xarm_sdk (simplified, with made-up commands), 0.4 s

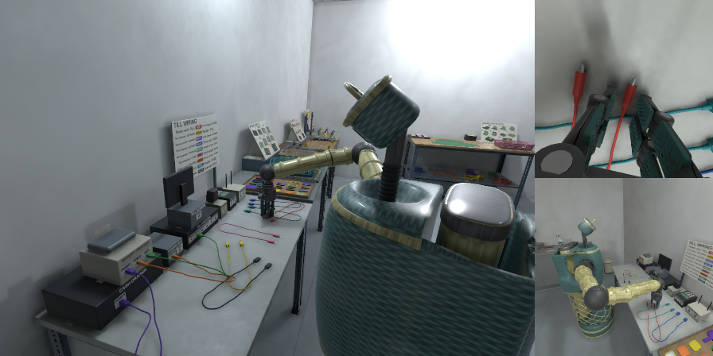R 721 -394 822, 0 -1 -100, 99 -16 0, 28. Base. Camera -106 699 1474, 58 -76 -31, -79 -61 2
arm.set_servo_cartesian([721.5, -393.7, 821.8, -179.9, 0.6, 80.7])
arm.set_gripper_position(214)
base.move(0.0, 0.0, 0.0)

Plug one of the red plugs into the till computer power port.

arm.set_servo_cartesian([721.5, -392.9, 819.2, -180.0, 0.6, 80.7])
arm.set_gripper_position(113)
